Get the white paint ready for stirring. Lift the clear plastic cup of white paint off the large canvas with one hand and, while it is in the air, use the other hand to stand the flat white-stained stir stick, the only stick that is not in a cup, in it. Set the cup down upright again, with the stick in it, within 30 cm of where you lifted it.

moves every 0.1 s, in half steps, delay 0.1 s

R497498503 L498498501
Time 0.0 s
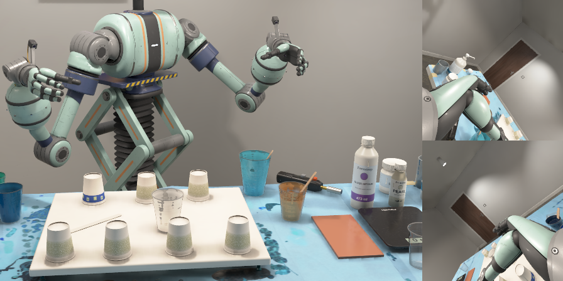C518 R407585624597519485486493401096t515488623i521606624m504606625r487607622e372653690 L554579690450520416413489549096t515512623i521394624m504394625r487393622e534630793

Lm500502500
Li498500500m500519499r500511501
Li496500500m500544485r500542494
Li495500500m502555462r502563467
Lm502540457r503550448
Li498500500m502517470r502522457
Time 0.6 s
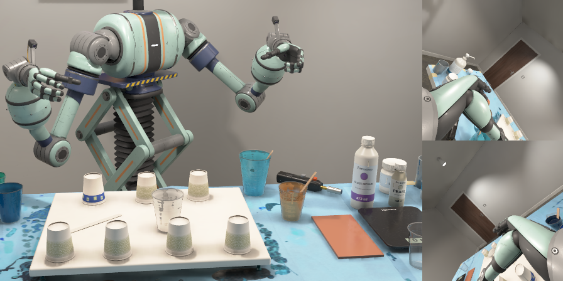C518 R407585624597519485486493401096t515488623i521606624m504606625r487607622e372653690 L554579689450520416413489549076t515512623i517395624m505448599r488450602e534630793

Lr501502478
Lm500501494r500500492
Lm500500495r500500496
Rm500498500
Ri498500500m500481499r500489501
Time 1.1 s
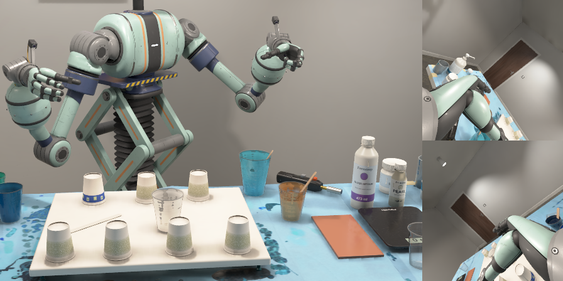C518 R407585624597519485486493401096t515488623i521606624m504606625r487607622e372653690 L554579689450520416413489549072t515512623i515395624m506457576r490460567e534630793

Ri496500500m500456485r500458494
Ri495500500m502445462r502437467
Rm502460457r503450448
Ri498500500m502483470r502479458
Rr501497480
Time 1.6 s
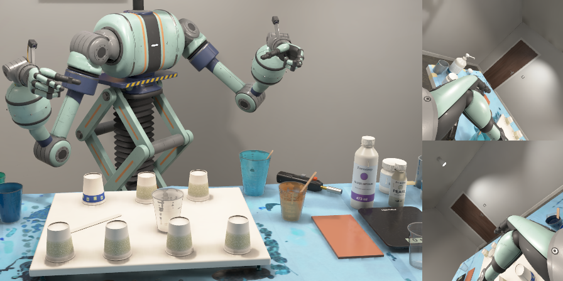C518 R407585624597519485486493401072t515488623i516604624m506545585r490540580e372653690 L554579689450520416413489549072t515512623i515394624m506457574r490460566e534630793

Rm500499494r500499493
Ri499500500m500500495r500500495
R499498496500500502500t500503501i500496501
R501494488498500508500t500507501i500493501
R506490477496500517500t500510501i500491501
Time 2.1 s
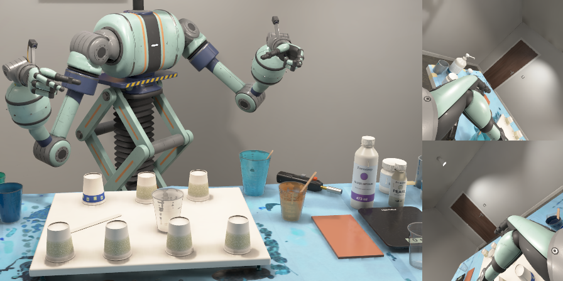C518 R407585624597520485486493401070t515488623i515604624m506543575r490540567e372652690 L554579690450520416413489549072t515512623i515394624m506457574r490460566e534630793

R511486466496500526500t500511500i500490500
R514480454494500532500t500509499i500490496
R515478446493500535500t500509494i500490491
R518478443492498539500t500510488i500491487
R520478443492498539500t501511484i501491487
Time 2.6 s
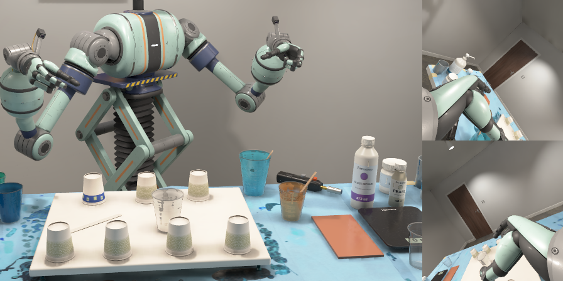C518 R410581614590541484489486402045t515505623i515586621m506543574r490540566e362642677 L554579689450520416413489549072t515512623i515394624m506457574r490460566e534630793

R518476443492500539500t501510488i501491492
R518476445492502539500t500509493i501491496
R518480445492500539500t499503498i500497499
R520484445493498537500t500504499i500497499
R520500445493496535500
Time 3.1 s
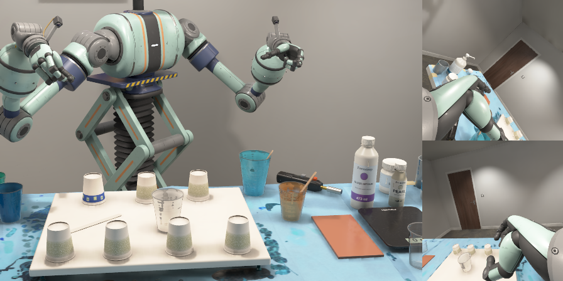C518 R416576596567572481498476403024t516519606i516573608m506543574r490540566e352622661 L554579690450520416413489549072t515512623i515394624m506457574r490460566e534630793

R521522450496490534500t500501500i500497499
R520552453499484531500t500507498i501492497m500500498r500500497
R519578457501478527500t500501500i500500501m501500500r500500499
R520596460502474525500t501502500i500499500m501500500e493480494
R520602462502474525500t501498501i500504501m500500501r500500502e494474490
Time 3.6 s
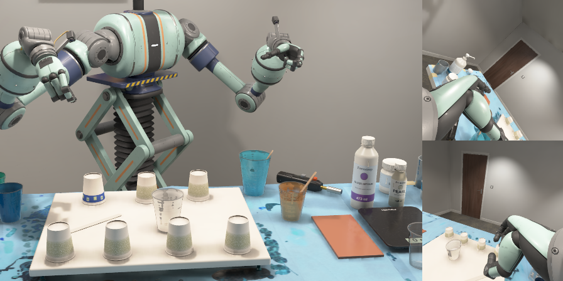C518 R421589583545588488519477405017t516524606i517568607m507543574r490540565e350610655 L554579690450520416413489549072t515512623i515394624m506457574r490460566e534630793

R520604462502474525500i500502501r500500501
R522604462504472524500
R522602462504472524500
R521600464502474525500
R515582471501478523500e517422457
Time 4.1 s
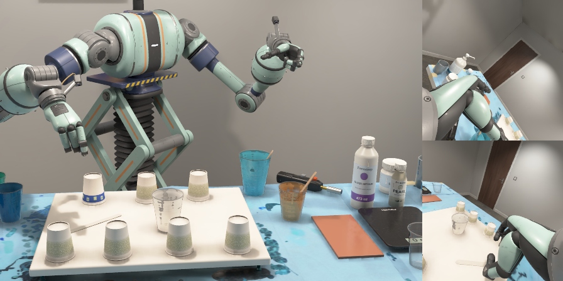C518 R428617572525597500547488412019t517523606i517571608m506543574r490540566e350605652 L554579689450520416413489549072t515512623i515394624m506457574r490460566e534630793

R509552480500486516500e514412460 L497498503
R506532485500490510500e515404463
R500526490498492510500e517390465
R495526488498494510500e528370462
R496526483497494512500e551348459
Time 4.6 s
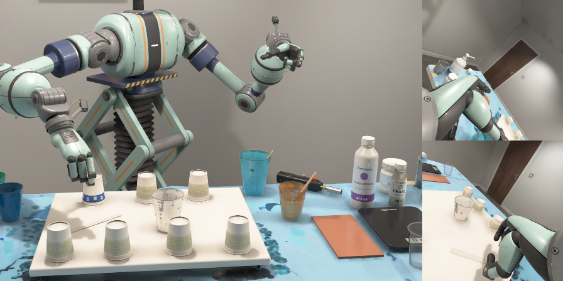C518 R430630565510599502558496419019t517523606i517571608m506543574r490540566e351588645 L554579690450520416413489549072t515512623i515394624m506457574r490460566e534630793

R502518476495494511500e585324457
R504522483495494513500e596368460
R502518490495496511500e579432472
R498518500e555480479
R495504503500500502500
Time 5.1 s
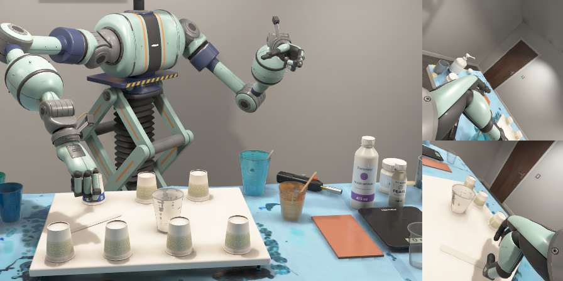C518 R434637559501600500562500422019t517523606i517571608m506543574r490540566e364561638 L554579690450519416413489549072t515512623i515394624m506457574r490460566e534630793

R492498506
hold
hold
R492496506
hold
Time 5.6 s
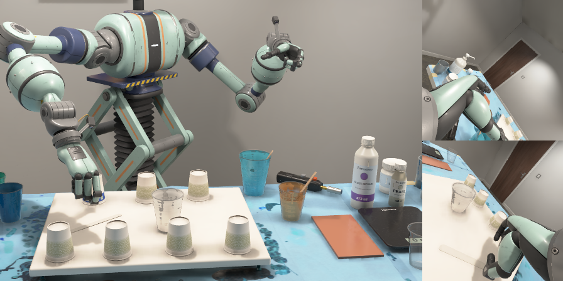C518 R434638559500600500562500422019t517523606i517571608m506543574r490540566e366560637 L554579690450520416413489549072t515512623i515394624m506457574r490460566e534630793

R490494508
hold
R492494508
hold
hold
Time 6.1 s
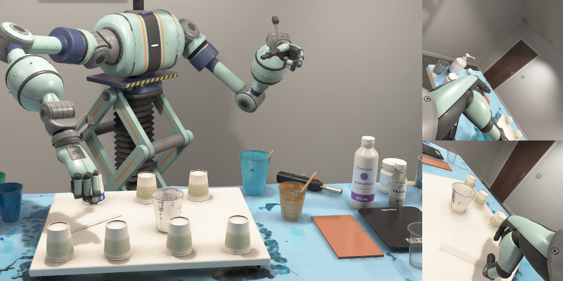C518 R433638559500600500562500422019t517523606i517571608m506543574r490540566e365560637 L554579690450520416413489549072t515512623i515394624m506457574r490460566e534630793

R495508511
R498522518500498500500
R500540527
R501550529500498500500
R500552525500498500500
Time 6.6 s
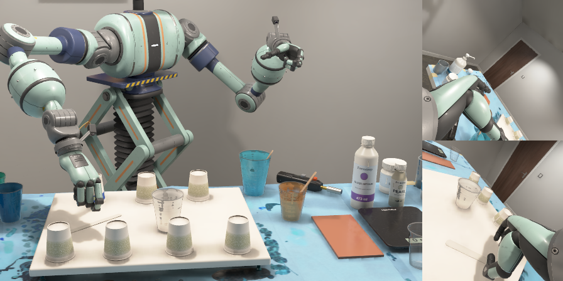C518 R434643561500600500563500422019t517523606i517571608m506543574r490540566e366561637 L554579690450520416413489549072t515512623i515394624m506457574r490460566e534630793

R498542516
R497524512
R494510509
hold
hold
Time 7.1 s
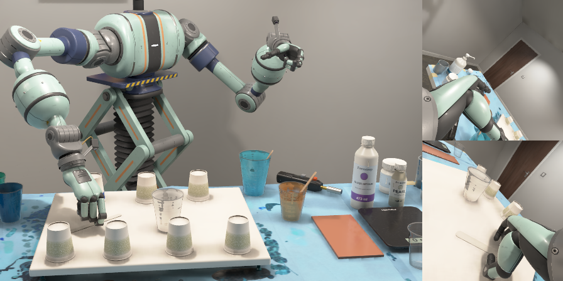C518 R435654564500600501563501423019t517523606i517571608m506543574r490540566e370562635 L554579690450520416413489549072t515512623i515394624m506457574r490460566e534630793

hold
R497494505
hold
R497498503
R497502503
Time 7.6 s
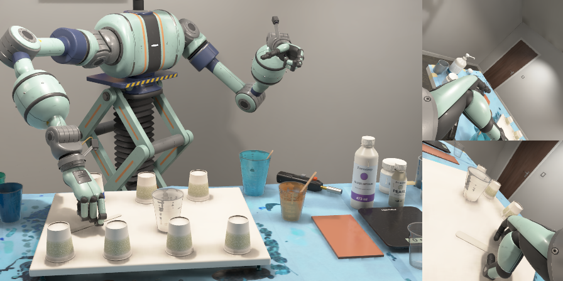C518 R435654564500600501563500423019t517523606i517571608m506543574r490540566e370562635 L554579690450520416413489549072t515512623i515394624m506457574r490460566e534630793

R497506503
R497506503
R497506503
R497506505
R496494507
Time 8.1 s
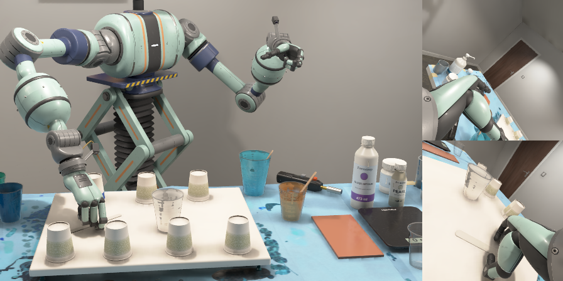C518 R435656563500600501563500423019t517523606i517570608m506543574r490540566e372563634 L554579690450520416413489549072t515512623i515394624m506457574r490460566e534630793

hold
hold
hold
hold
hold
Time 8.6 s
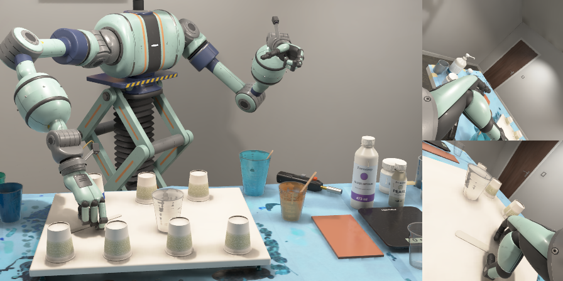C518 R435656563500600501563500423019t517523606i517571608m506543574r490540566e372563634 L554579690450520416413489549072t515512623i515394624m506457574r490460566e534630793

R495498505
hold
R494498507
Ri499501500
hold
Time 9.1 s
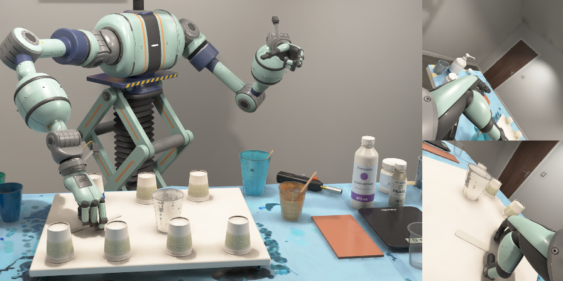C518 R435657563500600501563500423019t517523606i517571608m506543574r490540566e372563634 L554579690450520416413489549072t515512623i515394624m506457574r490460566e534630793

hold
R497496505t500503500i500497500
Rt500505500i500495500
hold
Ri500496500
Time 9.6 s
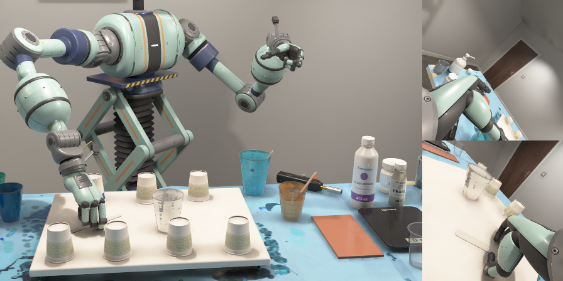C518 R435657563500600501563500423014t517526606i517568607m506543574r490540566e372563634 L554579690450520416413489549072t515512623i515394624m506457574r490460566e534630793

Ri500496500
Rt500501500i500496501
Rt500502500i500496501
Rt501503500i501496500
Rt501504500i501495500
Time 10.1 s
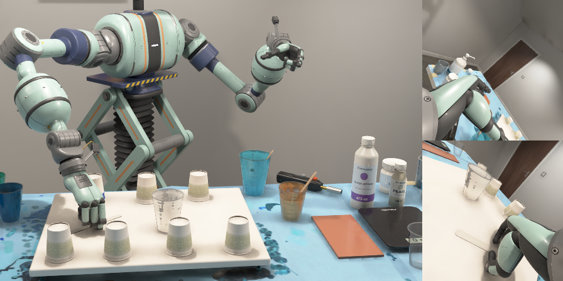C518 R435657563500600501563500423009t517529606i518563608m506543574r490540566e372563634 L554579690450520416413489549072t515512623i515394624m506457574r490460566e534630793

Rt500504500i500495500
Rt500503500i500495500
Rt500503500i501495500
Rt500500499i500498499
R494498507t500503497i500497497m500500497r500500497
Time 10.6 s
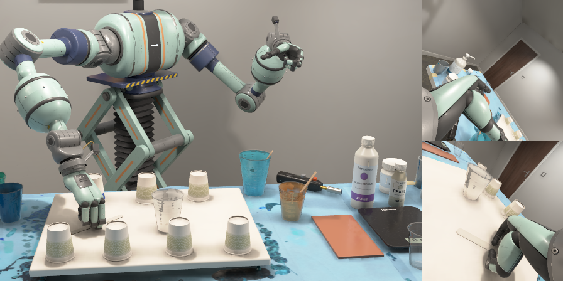C518 R435657563500600501563500423003t518532607i519557609m506543574r490540566e372563634 L554579690450520416413489549072t515512623i515394624m506457574r490460566e534630793

hold
Rt501505498i501496499m500500497r500500497
Rt500504498i501495499m500500497r500500497
Rm500500497
Rm500500497r500500497
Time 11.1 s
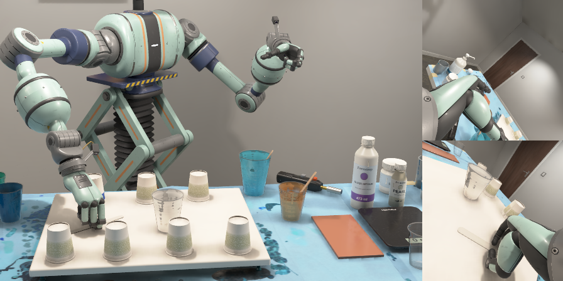C518 R435657563500600501563500423002t518533607i519557608m506543570r490540562e372563634 L554579690450520416413489549072t515512623i515394624m506457574r490460566e534630793

R497494505 L493500496502500500500t500497501i500503501
R497492505m500500497r500501498 L484504488504500501500t500493502i500506502
R497484505498500500500 L470508472507500504500t500491501i500509501
R496476507499502498500 L455514456511500505500t500489501i500510501
R499460512500504492500m500501499r500501499 L444518445515500506500t500490500i500510500
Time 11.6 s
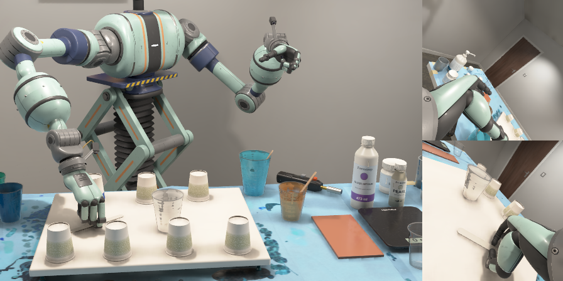C518 R435656563500600500563500423002t518533607i519558609m506544565r490541559e371563635 L550581685450522416414485548059t515504625i515403626m506457574r490460566e534630790

R501444519501510486500 L435522437519500507500t500490500i500510500
R502434525500514482500 L434520432519500507500t500491500i500511500e498474442
R509430531499516477500e493458513 L436520435518500509500t500490500i500510500e508464452
R516434537500516473500e503446511 L443520440518500509500t500491500i500510500e515458463
R518448546500516475500e493470511 L449518448515500506500t500491500i500504500e516456467
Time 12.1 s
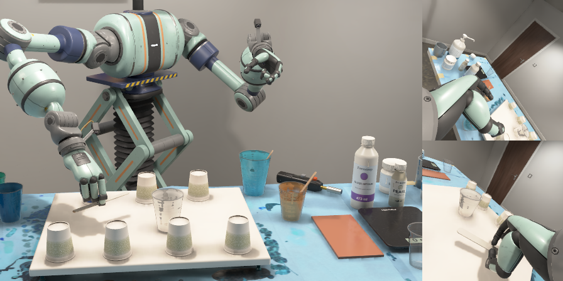C518 R438644567514599500555492417003t518533607i519558609m506544565r490542558e363558639 L536586670448531420415473545038t515490625i516418626m506457574r490460566e533625777

R520468552501516478500e473514510 L454516453513500505500t500498500i500505500e517454471
R523478555501516478500e463546509 L452516453513500505500t500498500e516450469
R528482561501516478500e469552507 L447516448515502506500t500500499e504454458
R536486571502518476500e477554502 L448518446517500506500t500490498i500510498m500500499r500500498e487466443
R544490579501520471500e484558498 L443520440517500506500t500498500i499500500m500499500r500499500e470474431
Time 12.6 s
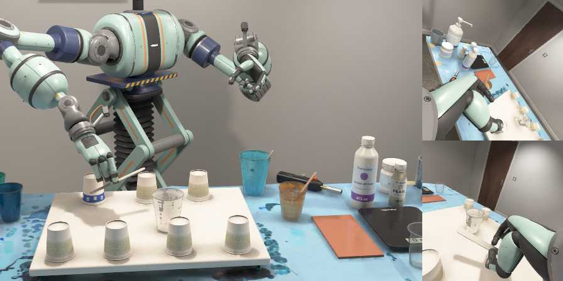C518 R447634580536593496538481409003t518533607i519558609m506544565r490542558e354558644 L521592655445539426417461541026t515483624i516426626m506457574r490460566e537613769

R551490585499522469500e493562494 L436524435518500509500r500500501e459476424
R553488585500522467500e505566489 L431524431520500509500m500500501r500500501e459464424
R553488585500522465500e512578484 L429524431521500507500t500501500i500499500e470442431
R555488586500522465500 L436522435517500506500e478430441
R557488586500522467500 L446520443515500506500e476430447
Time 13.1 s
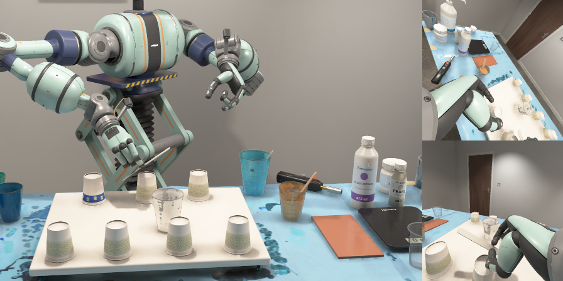C518 R462630601560579486513474404003t518533607i519558609m506544565r490542558e352566644 L505600637442548434420449533025t515481625i515426626m506456575r490460566e529603751

R555486584500522467500 L459514459513500505500e477446461
R552486581500522467500 L471508474507500504500e481464470
R544490571500520473500 L484504488503500503500
R535492556499514479500
R522494536499508485500i501494496r500501499
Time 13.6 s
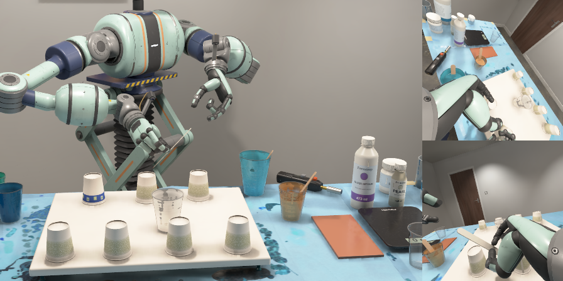C518 R476627620575560474487475404003t518533607i519558609m506544565r490542558e360594642 L497603628440551438423443528025t515481624i515426626m506457575r490460566e524591742

R508496518500504494500
R500498506499502498500
hold
hold
hold
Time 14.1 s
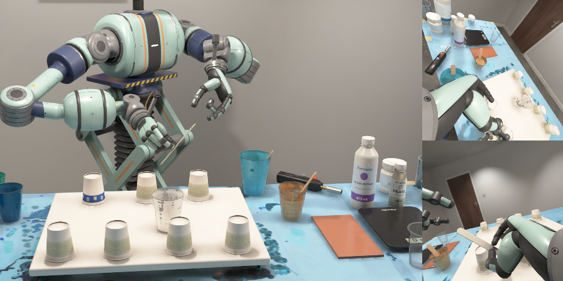C518 R478626624578556471483475405003t518533607i519557608m506544565r490543557e364604643 L497603628440550438423443528025t515481624i515426626m506457575r490460566e524591742

hold
hold
R496498501 L495496503
L495496505
R496498501
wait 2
L495508503498500500500t500499500i500502500e500502500
